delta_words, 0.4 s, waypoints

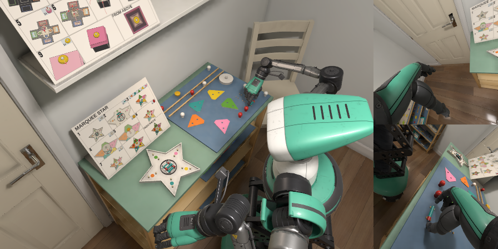R 365 1123 1066, 1 100 -1, -66 0 -75, 37, tips 15 11 125, 15 82 125, 6 44 74, -10 40 66, -22 39 60. L -13 731 225, 0 100 0, 100 0 -7, 96, tips 15 12 123, 21 -106 124, 4 -106 125, -13 -107 122, -28 -104 102. Base. Camera 1158, 0 78 62, 100 0 0

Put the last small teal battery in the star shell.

R down 13 tipaway 0 open 1t500500500i500499500m500500500r500500500l501501499 L right 0 B500500501
